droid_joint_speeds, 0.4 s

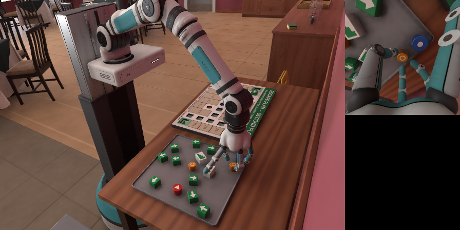R joints 6 60 76 0 44 2, 695 -71 45, 0 0 -100, 99 -15 0, 39, tips 0 -27 147, 112 -36 129, 16 23 146, -16 22 146, -113 -37 129. Torso joints 746. Base. Camera 956 -676 689, -55 63 -55, 78 61 -9

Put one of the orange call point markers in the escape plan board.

[0.00, 0.06, -0.03, 0.00, -0.03, 0.00, 0.84, 0.000, 0.016, 0.000, 0.000, 0.000, 0.000, -0.007, -0.012, 0.000, 0.006, -0.008, 0.000, 0.000, 0.000, 0.000, 0.000, 0.000, 0.000, 0.000]
